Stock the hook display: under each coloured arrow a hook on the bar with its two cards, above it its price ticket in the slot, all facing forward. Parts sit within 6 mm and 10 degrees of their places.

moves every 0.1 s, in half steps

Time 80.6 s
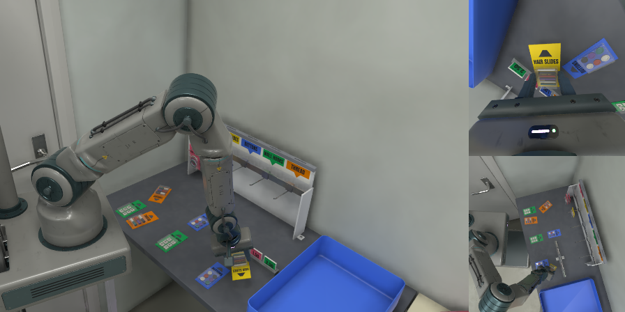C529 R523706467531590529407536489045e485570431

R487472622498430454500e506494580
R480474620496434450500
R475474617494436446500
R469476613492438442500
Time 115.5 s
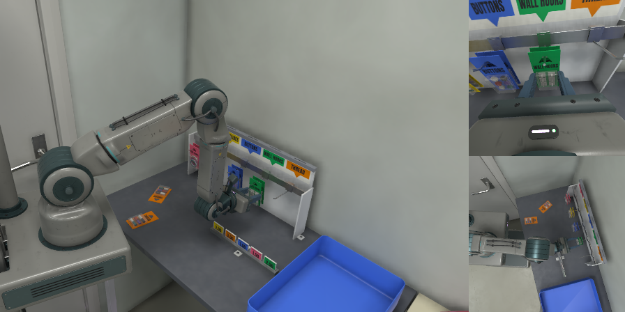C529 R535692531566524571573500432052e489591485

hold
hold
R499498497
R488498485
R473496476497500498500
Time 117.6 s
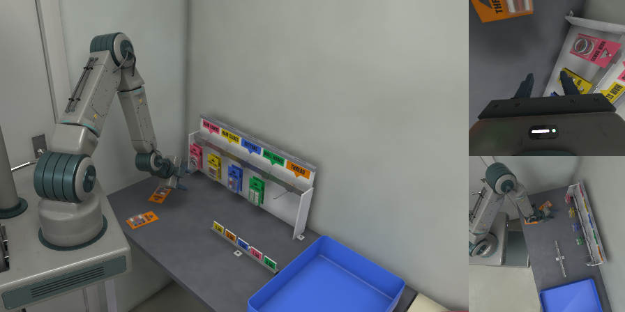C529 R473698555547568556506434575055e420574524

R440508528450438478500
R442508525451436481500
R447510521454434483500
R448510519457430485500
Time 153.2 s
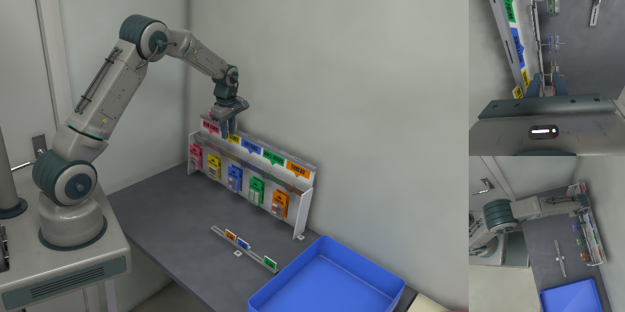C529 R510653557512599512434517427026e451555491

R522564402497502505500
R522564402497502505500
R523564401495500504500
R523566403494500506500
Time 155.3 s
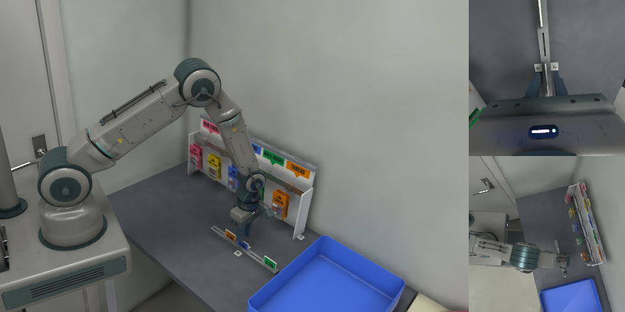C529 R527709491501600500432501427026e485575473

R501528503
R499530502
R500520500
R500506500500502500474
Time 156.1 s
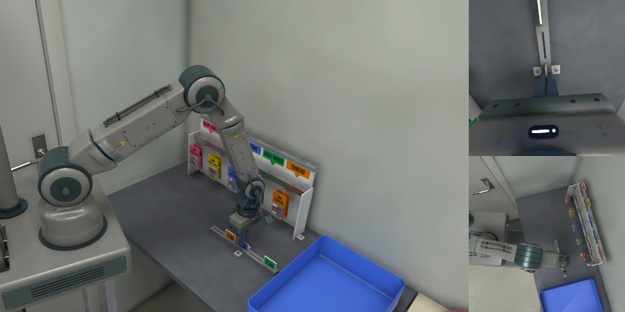C529 R527714491501600500431501428003e487579475

R500482500
R501464503
R498436518
R497412538501498498500
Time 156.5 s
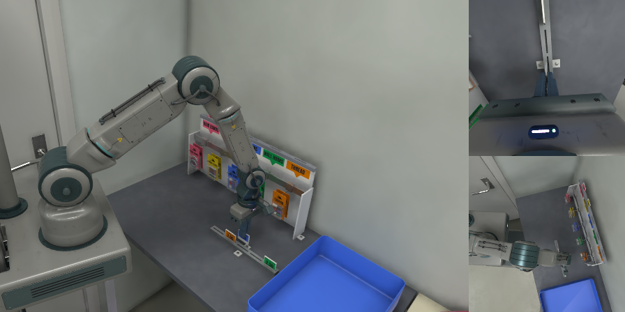C529 R526704494501600500431501428003e483573474

R499400558504498498500
R497400572505500496500
R500404578505500496500e450454508
R498406582505500496500e454462509
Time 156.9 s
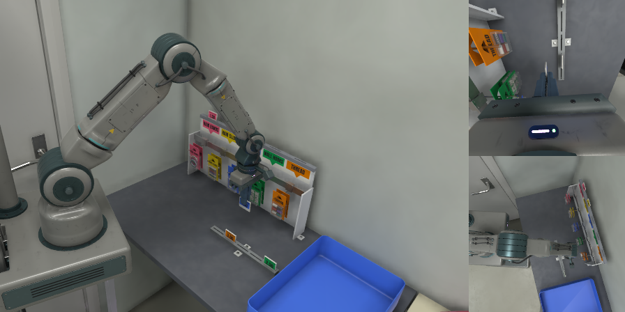C529 R526682510504600504432506427003e471561476

R500408583505500496500e456470513
R501410588506500494500e460476515
R501414591506500494500
R503416592506500494500
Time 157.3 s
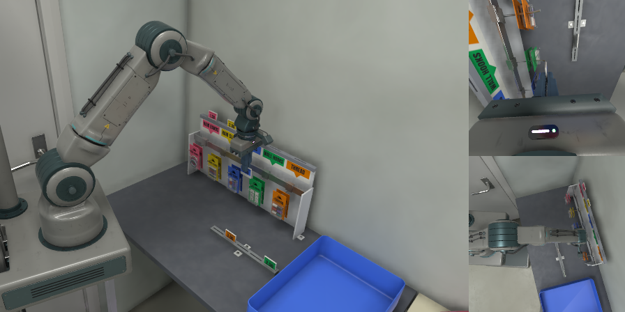C529 R525662529508599508432512428003e463556479

R504420595506500494500
R503424599506500494500
R503432599506500494500
R507442597506500494500
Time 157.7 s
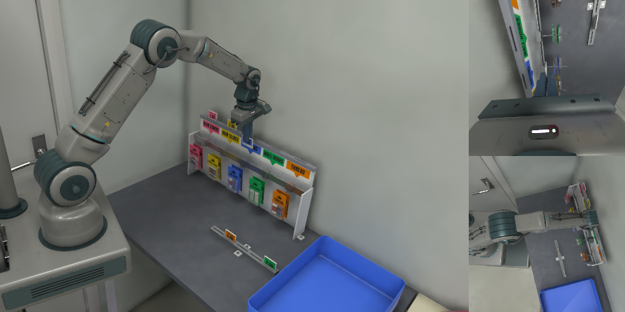C529 R526646550512598512432517428003e458557486

R513464584505500496500
R518490568504500498500
R522514547504500498500
R521524530
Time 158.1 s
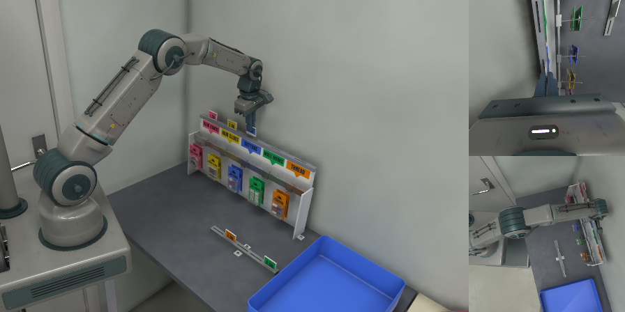C529 R529645564514598515433520429003e461564494

R513518513
hold
R500500500
hold
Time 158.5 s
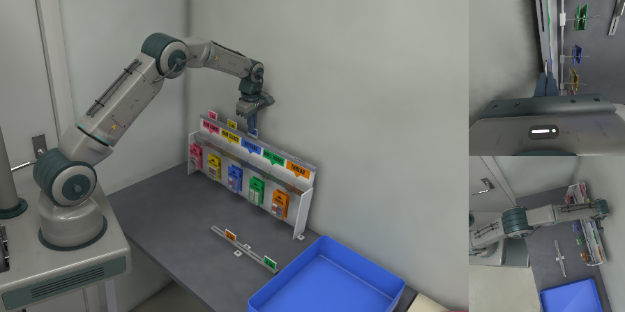C529 R530646565514598515433521429003e463566496

hold
R500502500499498497500
R502506501
R502508501
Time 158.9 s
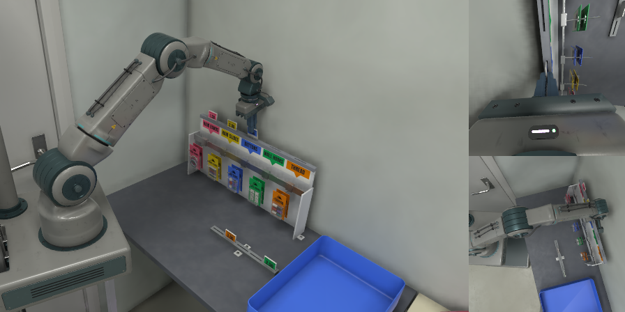C529 R531647565515598515434521428003e462566496

R503510499498500499500
R501510498
R500510500
R500500500
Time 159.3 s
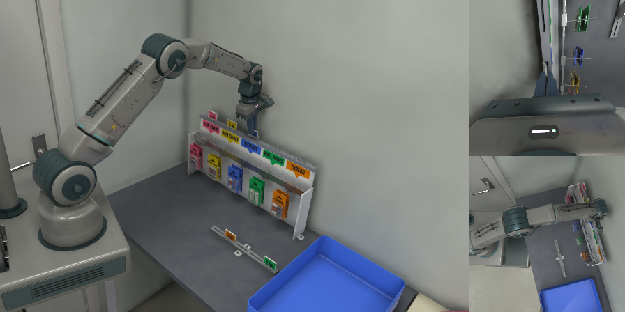C529 R531648565516598515434522428003e462567496

hold
hold
hold
hold
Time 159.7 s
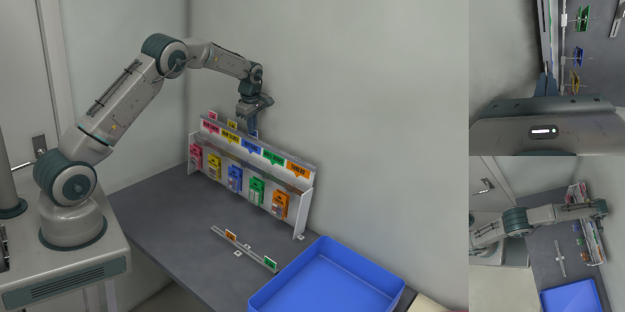C529 R531648565516598514434521428003e462567496

hold
R500496500
R500492500
R500492500
hold
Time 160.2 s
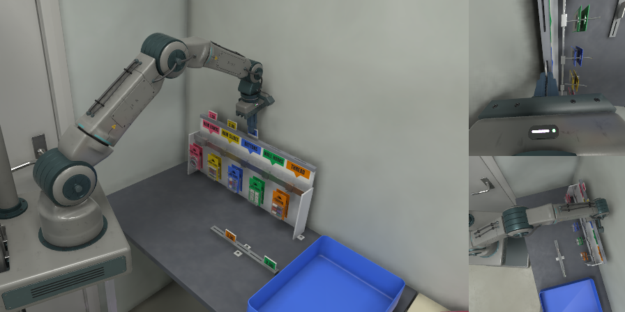C529 R531647565516598514434521428003e462566496

hold
hold
R501500498502500504500
R499504497506498506500
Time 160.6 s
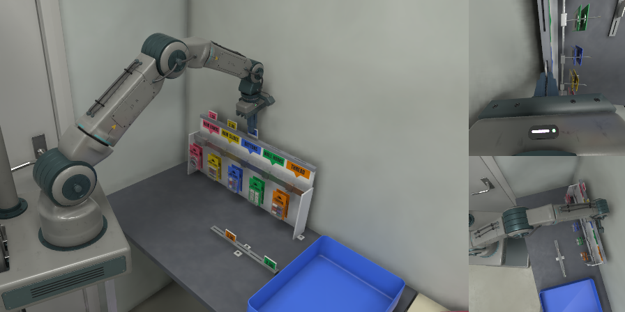C529 R531647565514598515433521428003e463566496

R501506498506498506500
R500508500502498504500
R500510500
R500500500
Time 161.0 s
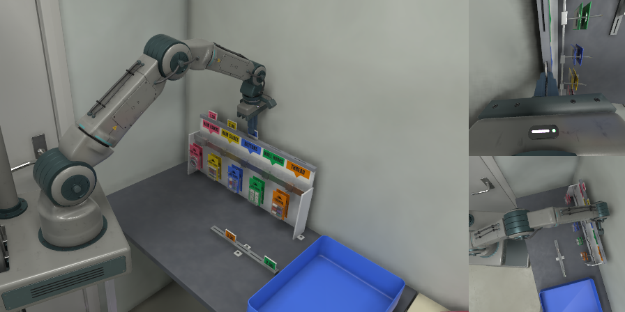C529 R531648565512598517434521428003e464567495

hold
R500500500
hold
hold
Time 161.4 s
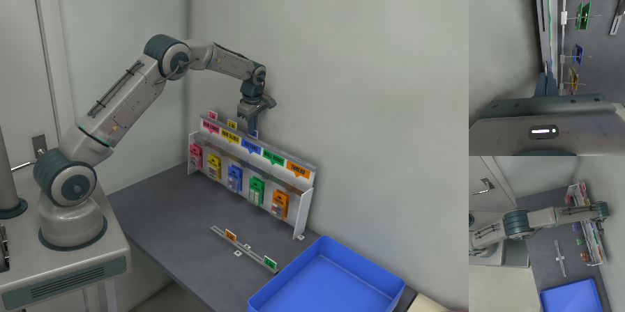C529 R531648565512598517434521428003e464567495

hold
hold
R500496500502500501500
R500492500
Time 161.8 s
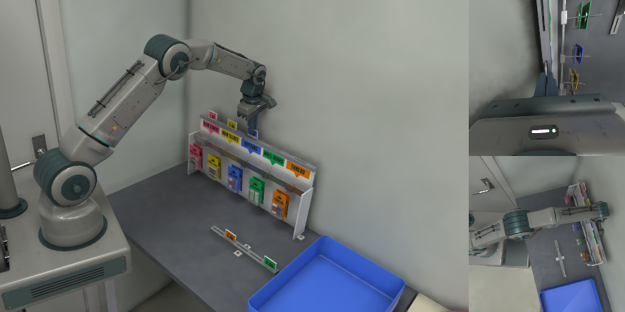C529 R531647565511598518434521428003e464567495

hold
hold
hold
R498500499497502498500
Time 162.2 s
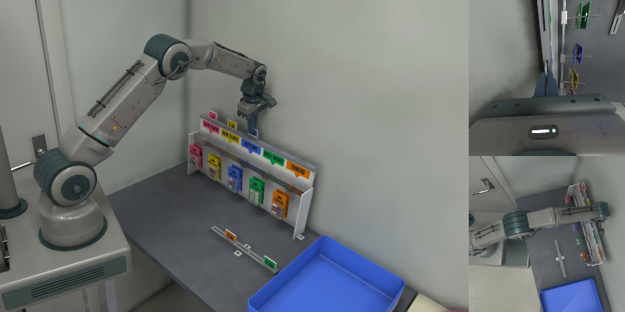C529 R531647565511598518434521428003e464567494

R497502498494504494500
R498506499
R500510500498502496500
R500510500
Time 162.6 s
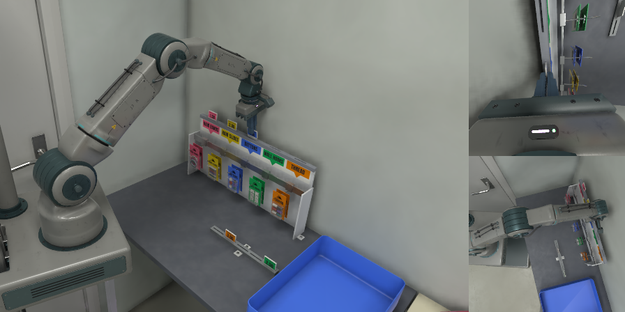C529 R530648565515598515433521429003e463566496

R501510503
R503508502
R504510500
R502506501
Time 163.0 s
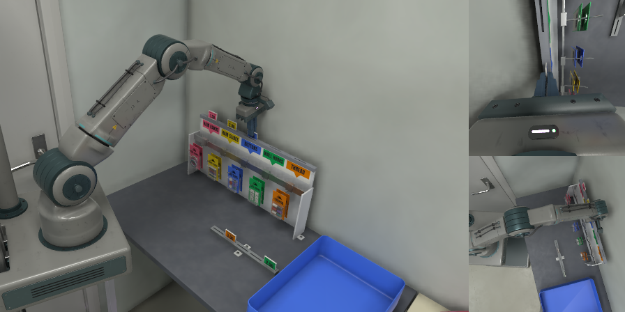C529 R531650565515598515433521429003e463567497

R500502500
hold
hold
R500502500500500500510
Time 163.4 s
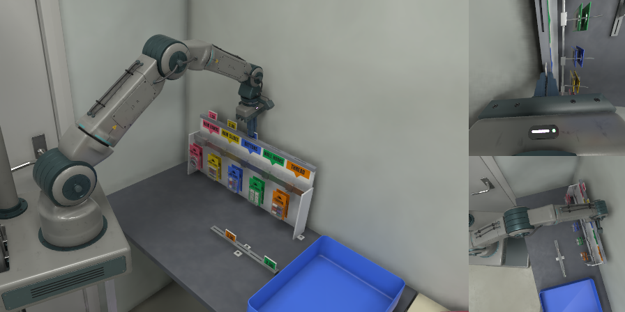C529 R531650565515598515433521429003e463567497

R500502500500500500506
hold
hold
R502496501501500498500
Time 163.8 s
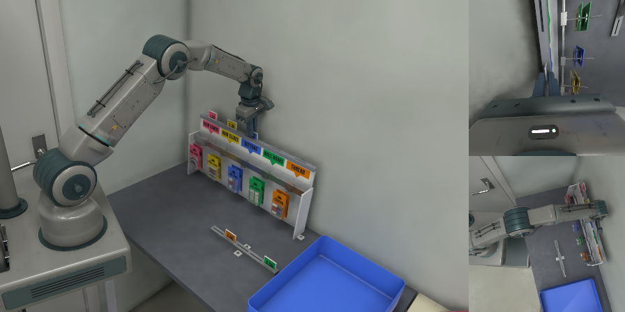C529 R531650565515598515433521429007e463568497

R504490505503500495500
R504484505507500493500
R504482505510500492500
R503480502510500492500
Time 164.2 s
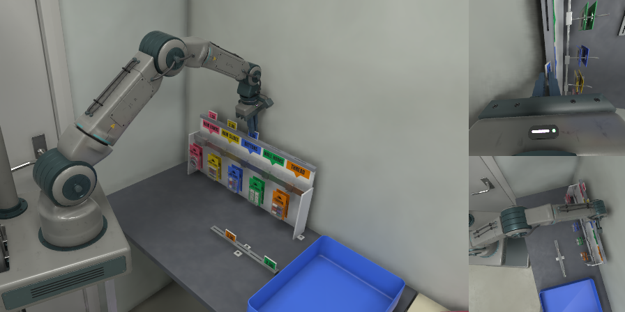C529 R532647567520596520434529430007e461565495

R499472497506500494500
R485470483500500500500
R469474464493500507500
R466490445488500511519
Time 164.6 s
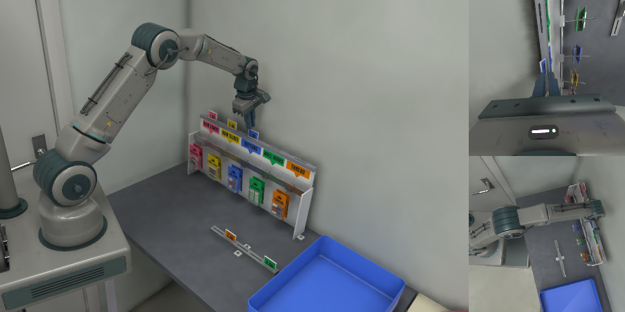C529 R527641561519596519434526430007e458559492

R477508436488500511500
R495528426490500508500
R511548415493500507500
R521560407496500507500
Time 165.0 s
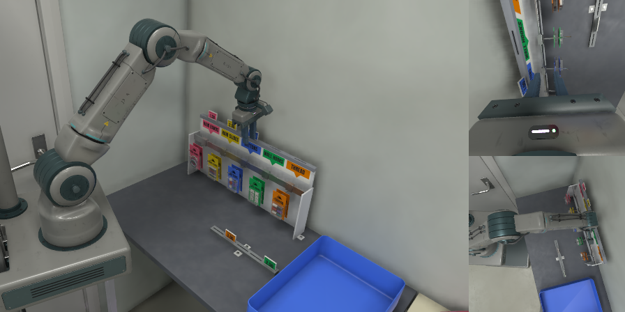C529 R528649544513598512433518428026e458556486

R524566402497500505500
R524566402495500504500
R523564401495500504500
R524564402495500504500
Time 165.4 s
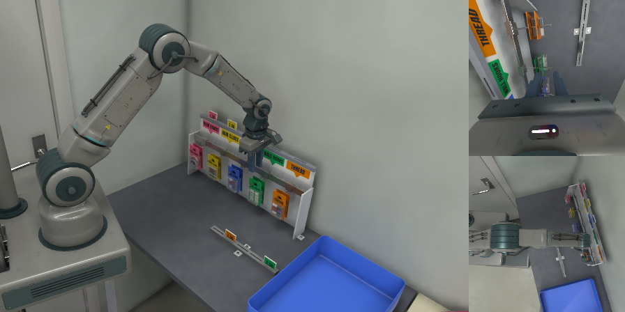C529 R533664522510599509432513428026e464557479

R526564400495500504500
R524566402495500504500
R524564402495500504500
R524564402497500505500e546528458
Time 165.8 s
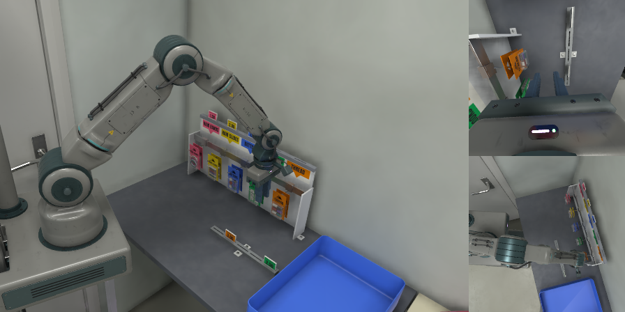C529 R539678501507600506432509427026e473562473

R524564402497500505500e547532456
R524566399495500504500e545536460
R524564402495500504500e544538461
R521568414495500504500e545546467
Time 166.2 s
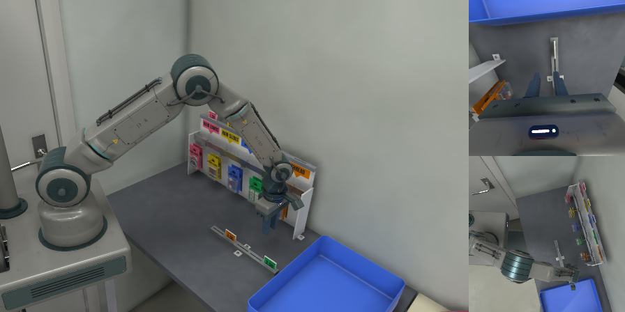C529 R545693479503600503432504427026e483569463

R517576432495500504500
R511574457496500502500
R505556482497500501500
R500532496
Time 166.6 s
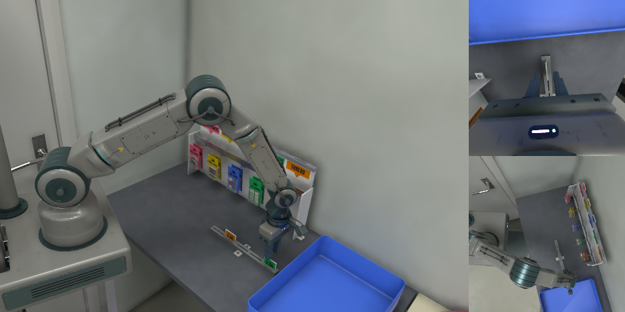C529 R547707471501600500432501427026e491580460

R500512500
R500502500500500500500
hold
hold
R500512500
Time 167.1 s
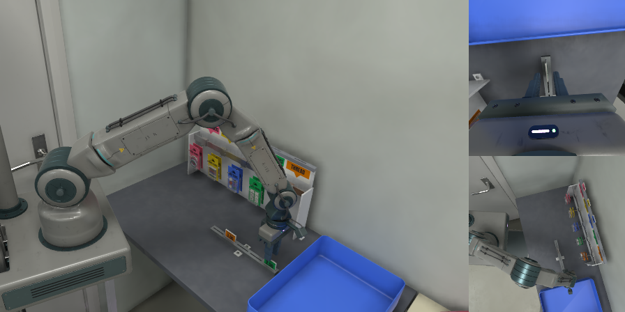C529 R547708471501600500432501427026e492581460

R500524500
R500530500499500502500
R502526501
R499516502
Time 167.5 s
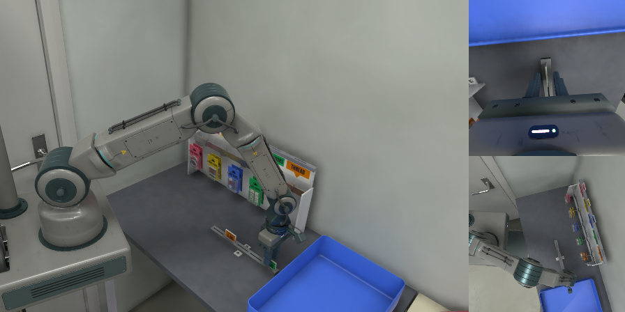C529 R547713471500600500432500427026e494585461

R500506500500500500474
R500500500
hold
hold
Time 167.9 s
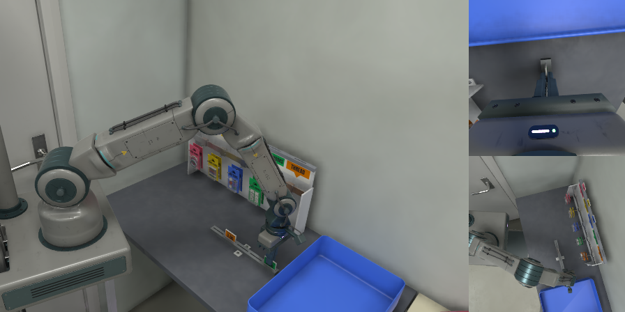C529 R547714471500600500432500427003e495586461

R500496500
R500480500
R500460504
R499432521501500498500
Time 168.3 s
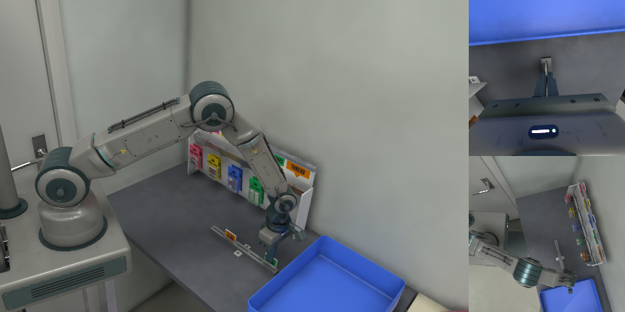C529 R547710472500600500432500427003e493583461

R496412540504500498500
R496402562505500496500
R496400573505500496500
R495404582505500496500
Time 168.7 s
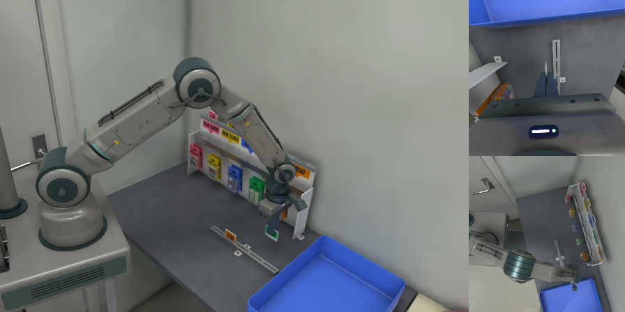C529 R546689484503600503432504427003e483570465

R497406583505500496500
R497408586505500496500e461464520
R498410589505500496500e464470520
R500414590505500496500e468478525
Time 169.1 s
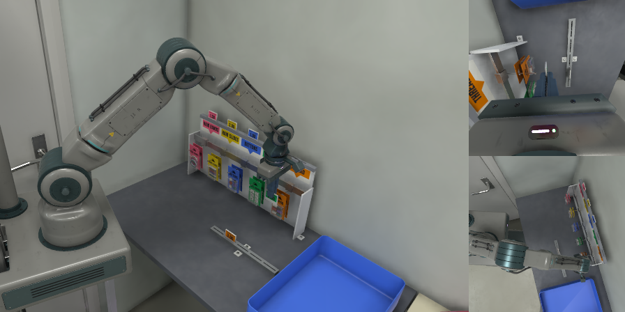C529 R545668503507600507432509427003e474562470

R501418595506500494500e473486528
R502422598506500494500
R502426601506500494500
R504432602506500494500
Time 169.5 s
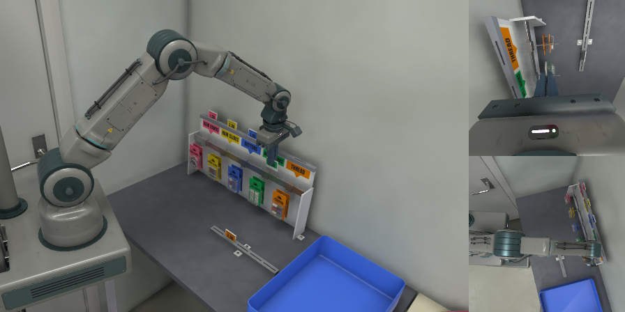C529 R545651524511599511432515428003e469560477

R504442598506500494500
R510468585505500496500
R516494567505500496500
R522516547
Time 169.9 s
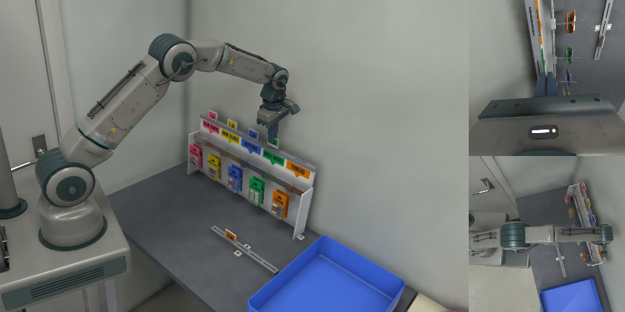C529 R547643543514598514433520429003e469565485

R522522528
R513516513
hold
R498500499501500498500
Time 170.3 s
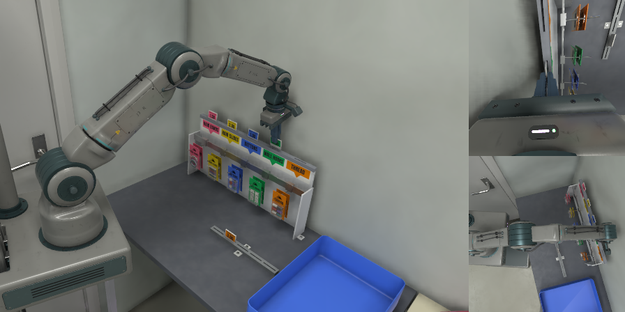C529 R550646547514598515433521429003e472569488

hold
hold
hold
R500504500
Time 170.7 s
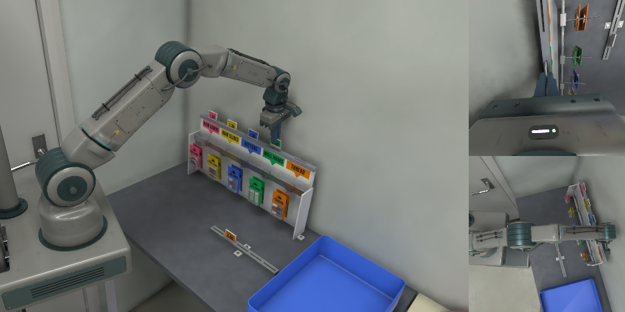C529 R550646547515598515433521429003e472569488

R502508501
R503510499
R503510499
R500510500
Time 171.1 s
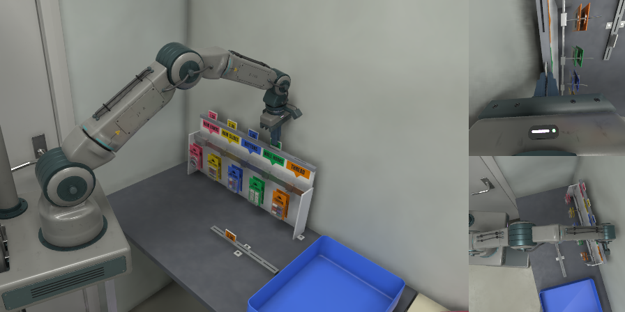C529 R550648547515598515433521429003e472570488

R500510500
R502510501
R502508501
hold
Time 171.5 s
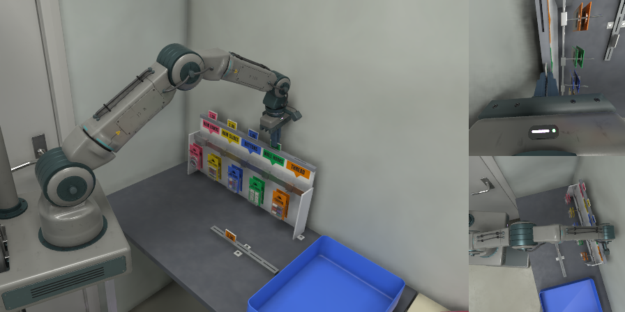C529 R550650547515598515433521429003e473570488

hold
R502502501498500499510
R500502500498500499506
hold
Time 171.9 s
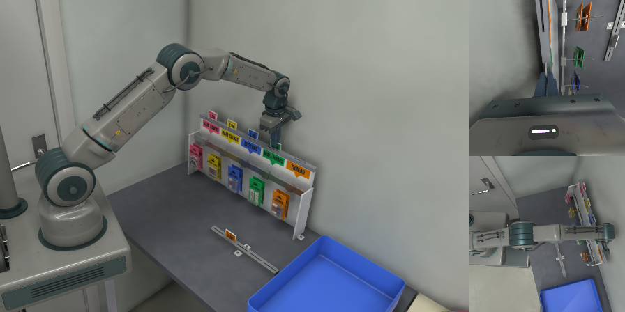C529 R550650547515598515433521429003e473570489

hold
hold
hold
R502496501501500498500
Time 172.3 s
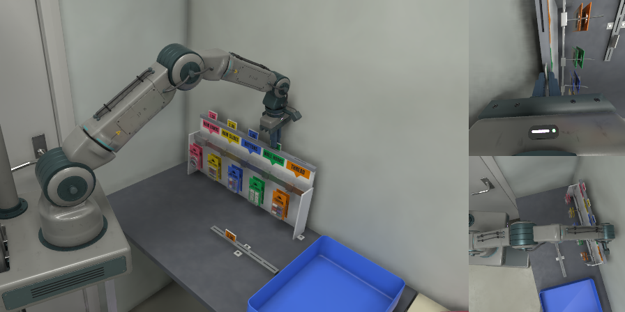C529 R550650547515598515433521429007e473570489

R504490505505500496500
R506484506509500494500
R504482505508500491500
R502476501507500493500
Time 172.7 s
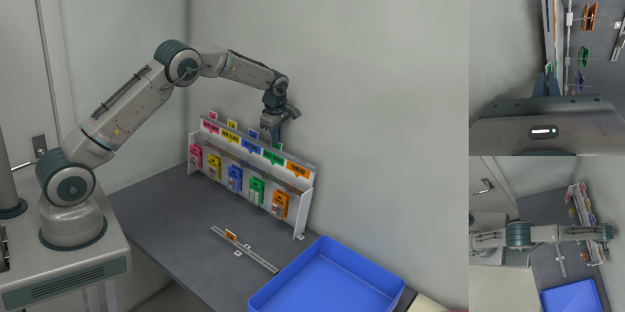C529 R551647548520596520434528430007e471568487

R494470494505500496500
R479470477499500502500
R458478454489500510500
R448500441487500513519
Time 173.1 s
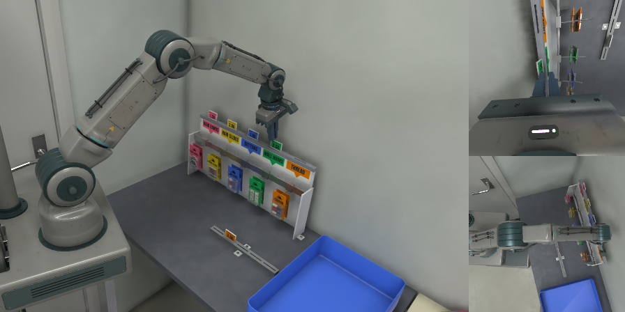C529 R545642542517597517434524429007e467562484

R450532440490500512500
R454562435492500509500
R453580432493500507500
R450590430493500507500
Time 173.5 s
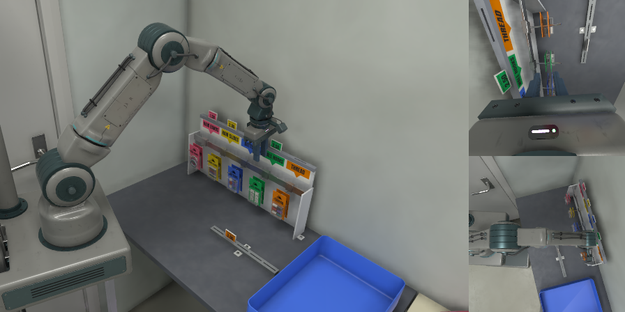C529 R535656527511599511432515428026e464557479

R450594430493500507500
R453596432493500507500e515506488
R454598435493500507500e521512492
R454600435491500506500e525520497
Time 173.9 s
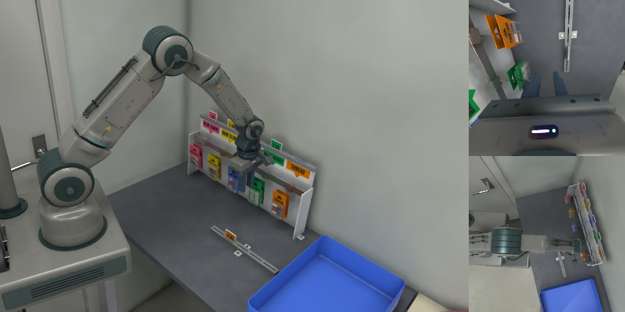C529 R525678513506600506432508427026e467558477

R455600436492500505500e529526502
R460602444494500506500
R470606455494500506500
R480594471495500504500
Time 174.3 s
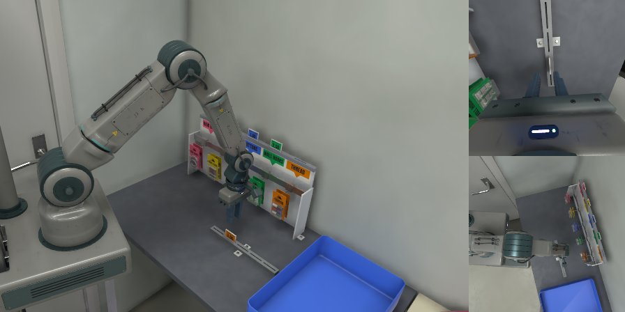C529 R517701501502600501431502427026e475566478

R490566486498500503500
R496536495
R500514500
hold
